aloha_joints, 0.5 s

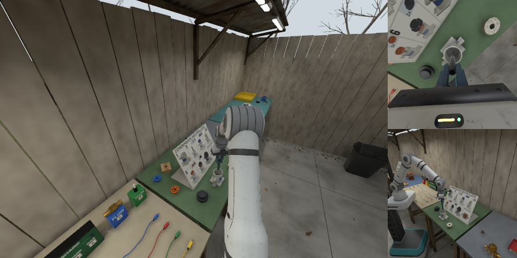R joints 18 35 96 0 49 -18, 599 -177 182, 0 0 -100, 0 -100 0, 15. Torso joints 589. Base. Camera 12 129 795, 84 -20 -51, -23 -97 0
[0.316, 0.608, 1.667, -0.004, 0.863, -0.314, 0.13, 0.589, 0.000, 0.000, 0.000]

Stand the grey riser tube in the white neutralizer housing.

[0.318, 0.695, 1.691, -0.004, 0.753, -0.315, 0.09, 0.589, 0.000, 0.000, 0.000]
